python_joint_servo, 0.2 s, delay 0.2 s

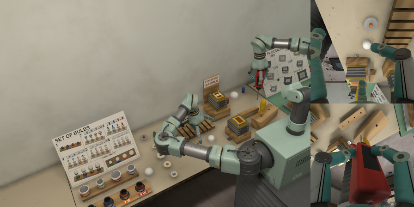R joints 127 37 -120 85 -96 112 -25, 512 -266 307, -9 -3 -100, -88 -47 9, 38, tips 0 -22 145, 24 14 146, -28 14 146. L joints 86 43 -81 106 -118 105 60, 484 164 160, 0 -21 -98, 87 48 -11, 121, tips 0 27 146, 71 -41 147, -83 -48 140. Torso joints 347. Base. Camera -520 794 1344, 72 -28 -63, -44 -89 -12
right.servo_j([2.214, 0.648, -2.095, 1.486, -1.678, 1.961, -0.445])
right.gripper.move(0.038)
right.move_thumb(0.000, -0.022, 0.145)
right.move_index(0.024, 0.014, 0.146)
right.move_middle(-0.028, 0.014, 0.146)
left.servo_j([1.507, 0.752, -1.406, 1.853, -2.062, 1.829, 1.039])
left.gripper.move(0.121)
left.move_thumb(0.000, 0.027, 0.146)
left.move_index(0.071, -0.041, 0.147)
left.move_middle(-0.083, -0.048, 0.140)
torso.move(0.347)
base.move(0.000, 0.000, 0.000)

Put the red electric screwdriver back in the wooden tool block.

right.servo_j([2.164, 0.894, -2.140, 1.653, -1.765, 1.865, -0.131])
right.gripper.move(0.023)
right.move_thumb(-0.001, -0.018, 0.143)
right.move_index(-0.002, 0.008, 0.134)
right.move_middle(0.004, 0.008, 0.131)
left.servo_j([1.507, 0.752, -1.406, 1.851, -2.062, 1.829, 1.036])
left.gripper.move(0.120)
left.move_middle(-0.083, -0.049, 0.139)
base.move(0.000, 0.000, -0.001)
